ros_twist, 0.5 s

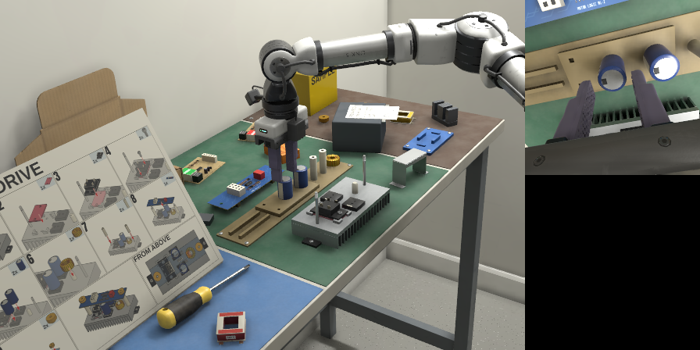R 761 234 72, 1 1 -100, 39 -92 0, 39. Base. Camera -306 831 697, 79 -41 -46, -49 -87 -7

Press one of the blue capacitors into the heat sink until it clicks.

twist: {linear: {x: 0.000, y: -0.001, z: -0.023}, angular: {x: 0.00, y: 0.00, z: 0.00}}
gripper: {position: 0.039}
cmd_vel: {linear: {x: 0.000, y: 0.000}, angular: {z: 0.000}}
